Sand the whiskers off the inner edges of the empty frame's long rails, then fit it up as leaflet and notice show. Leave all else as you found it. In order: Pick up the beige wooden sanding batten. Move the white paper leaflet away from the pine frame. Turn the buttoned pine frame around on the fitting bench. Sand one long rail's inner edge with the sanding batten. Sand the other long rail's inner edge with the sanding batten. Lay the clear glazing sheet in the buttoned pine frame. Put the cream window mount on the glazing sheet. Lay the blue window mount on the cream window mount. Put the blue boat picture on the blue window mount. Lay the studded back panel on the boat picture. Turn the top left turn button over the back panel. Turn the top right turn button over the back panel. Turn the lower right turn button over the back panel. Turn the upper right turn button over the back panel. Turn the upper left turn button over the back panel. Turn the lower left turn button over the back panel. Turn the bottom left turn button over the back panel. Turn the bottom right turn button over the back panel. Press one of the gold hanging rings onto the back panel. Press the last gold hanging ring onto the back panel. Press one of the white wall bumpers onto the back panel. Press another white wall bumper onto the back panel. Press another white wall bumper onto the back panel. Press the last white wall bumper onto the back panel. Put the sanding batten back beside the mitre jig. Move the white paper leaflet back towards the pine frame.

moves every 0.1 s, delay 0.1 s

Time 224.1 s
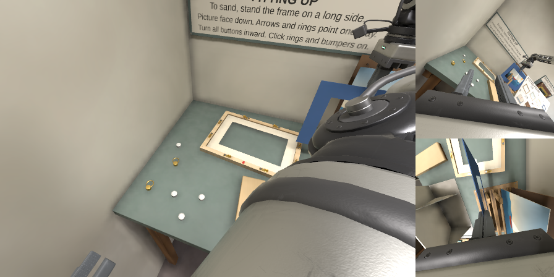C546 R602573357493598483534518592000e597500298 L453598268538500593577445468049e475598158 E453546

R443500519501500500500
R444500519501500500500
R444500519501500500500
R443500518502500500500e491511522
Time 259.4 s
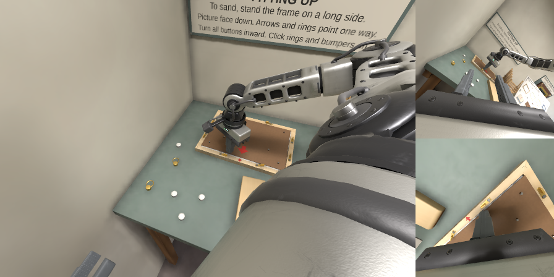C546 R520627354501600500442500582006e580540329 L453598268538500593577445468049e475598158 E453546

R539496480500525500500
R542499478500528501500
R539501479500526501500
R532503483500521500500
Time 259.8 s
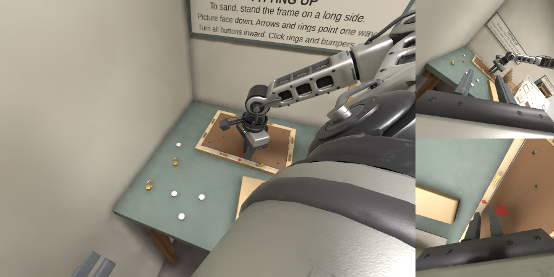C546 R535625346500600500473500596019e587525323 L453598268538500593577445468049e475598158 E453546

R523503489500515500500
R513504494500509500500
R506507497
R501509499
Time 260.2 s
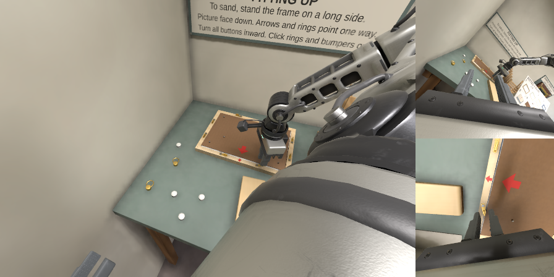C546 R546627341500600501498499600019e589518320 L453598268538500593577445468049e475598158 E453546

R500509500
R500507500499500500481
hold
R500501500
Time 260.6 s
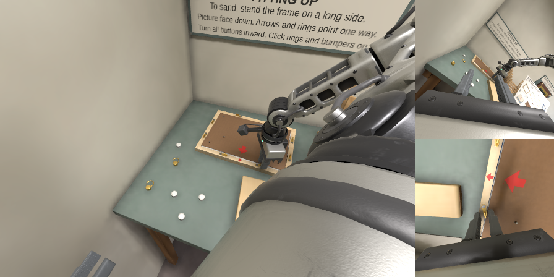C546 R546630341500600500498500600002e588520321 L453598268538500593577445468049e475598158 E453546

hold
hold
hold
R500501499500503500500
R500501498500511500500
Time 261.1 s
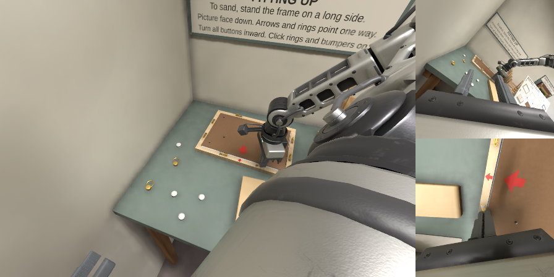C546 R546630341500600500499500600002e588520321 L453598268538500593577445468049e475598158 E453546

R500501497500518500500
R499501496500523500500
R499501496500524500500
R499501496500523500500
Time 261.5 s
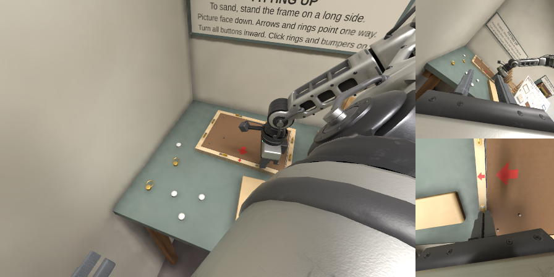C546 R546630340500600501526499597002e588520321 L453598268538500593577445468049e475598158 E453546

R499501497499518500500
R499501498499509500500
R500501499500504500500
hold
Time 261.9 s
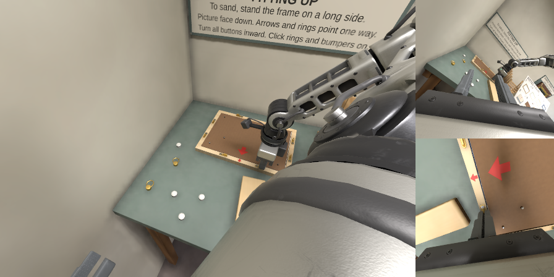C546 R546630339500600500543500590002e588520321 L453598268538500593577445468049e475598158 E453546

hold
R500501501500491500500
R500501502500479500500
R501501504500469500500
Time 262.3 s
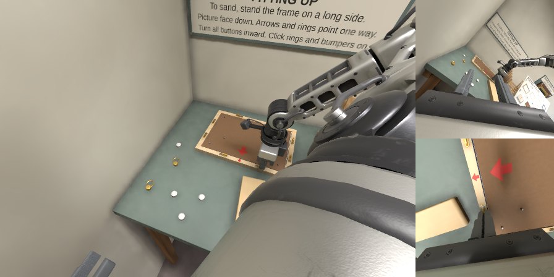C546 R546630339500600500535500594002e588520321 L453598268538500593577445468049e475598158 E453546

R500501506500462500500
R499501507500452500500
R498501508500444500500
R496501508500440500500
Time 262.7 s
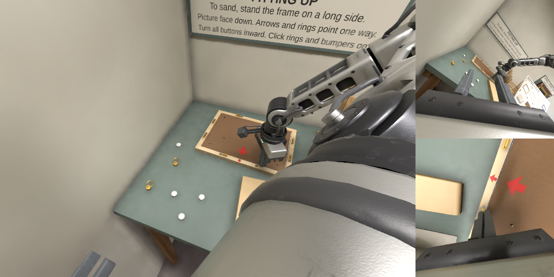C546 R546630342500600500465500594002e588520321 L453598268538500593577445468049e475598158 E453546

R494501507500439500500
R493501506501440500500
R492501504501445500517e499508502
R494501502500465500500e500507501
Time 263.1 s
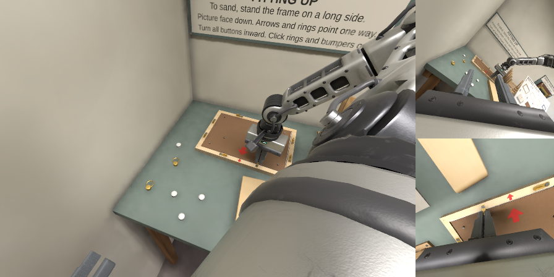C546 R543630344500600500406500535004e587522322 L453598268538500593577445468049e475598158 E453546

R497501501e501504500
hold
R500499501501501500500
R500495500500511500500
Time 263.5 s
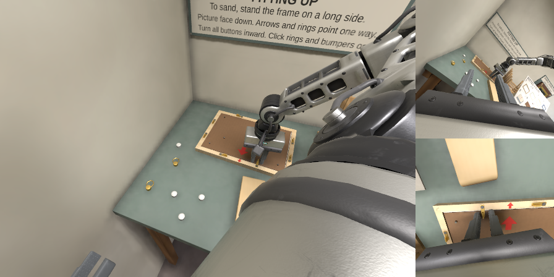C546 R542630344500600500403500524019e587523322 L453598268538500593577445468049e475598158 E453546

R499491500500524500500
R492490502500537500500
R483492505500546500500
R471494508500551500500
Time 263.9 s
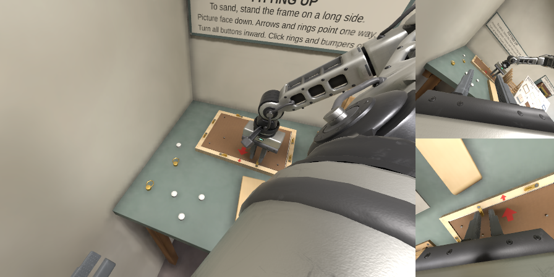C546 R540627345500600500421500561019e588522322 L453598268538500593577445468049e475598158 E453546

R462496510500552500500
R457499511500552500500
R459502511500552500500
R467504508501551500500
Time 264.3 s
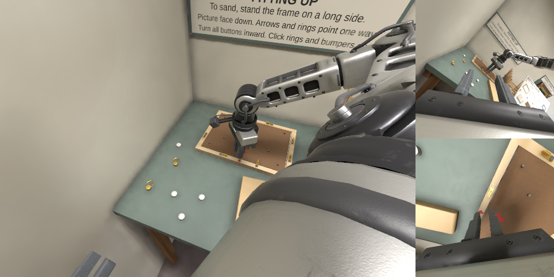C546 R524626349500600499485501599019e584533326 L453598268538500593577445469049e475598158 E453546

R477506506501548500500
R488508503500531500500
R496509501
R500509500
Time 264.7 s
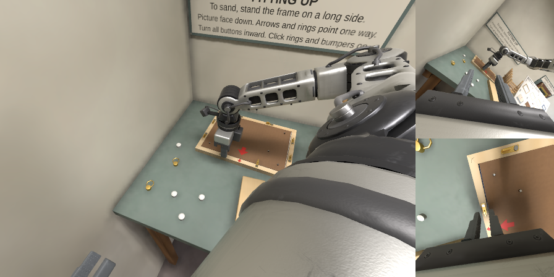C546 R515629351500600500540500592019e578544329 L453598268538500593577445469049e475598158 E453546

R501508500501500500481
R500505500501499501500
R500501500500494501500
R501500503500475500500
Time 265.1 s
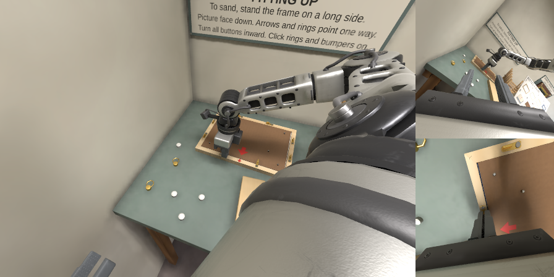C546 R516631352500600500539500592002e577546330 L453598268538500593577445468049e475598158 E453546

R501500506500456500500
R500500508500445500500
R498500509500441499500
R496500508500439499500
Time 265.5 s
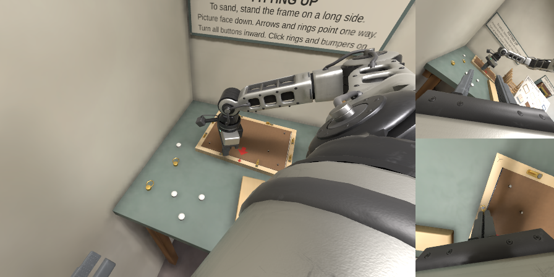C546 R516631354500600500475500597002e577546330 L453598268538500593577445468049e475598158 E453546

R494500508500439500500
R493500506501440500500
R493500505501445500517
R495500502500466500500
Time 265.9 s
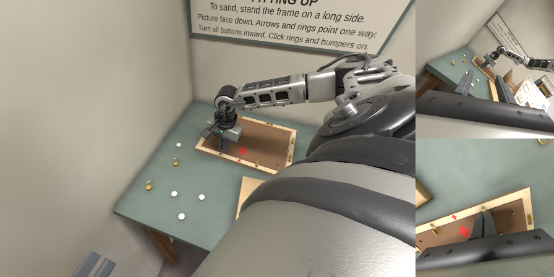C546 R514631357500600500410500543003e575548331 L453598268538500593577445468049e475598158 E453546

R498501501500487500500
hold
R500499500500502500500
R500493500500512500500
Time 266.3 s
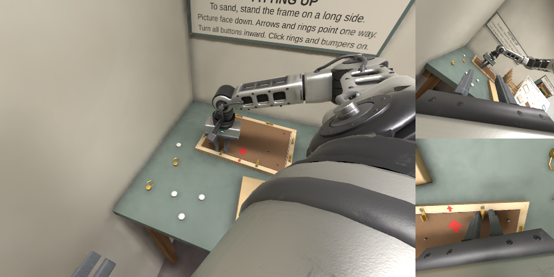C546 R513631357500600500403500523019e574549331 L453598268538500593577445468049e475598158 E453546

R500488501500525500500
R500489505500541500500
R498493510500553500500
R497496516500558500500e494503503
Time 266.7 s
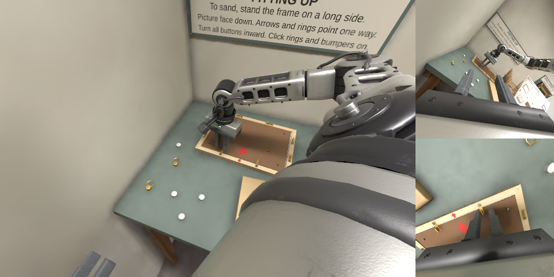C546 R513627359500600500423500564019e574547331 L453598268538500593577445468049e475598158 E453546

R496497521500559500500e492503504
R495497527500560500500
R494497533500560500500
R494498537500560500500
